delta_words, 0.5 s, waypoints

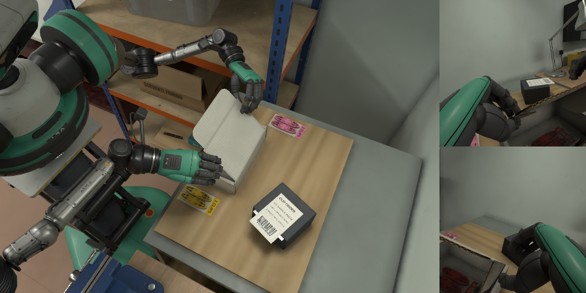R -48 730 430, 52 80 31, 84 -42 -34, 41, tips 16 16 124, 21 72 125, 4 73 125, -12 73 122, -28 75 109. L 46 739 612, -8 71 -70, -71 45 54, 2, tips 13 -35 123, 21 -51 123, 4 -53 125, -12 -52 122, -28 -52 109. Base. Camera 888, -2 83 55, 100 3 0

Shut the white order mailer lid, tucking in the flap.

R right 28 up 69 away 45 tipaway 5 cw 2 tipleft 13 close 5t499505500r499501501l500499500 L right 1 down 3 near 1 tipleft 1 close 1t500478492i500502499m501511496r501507496l500502500 B501500500
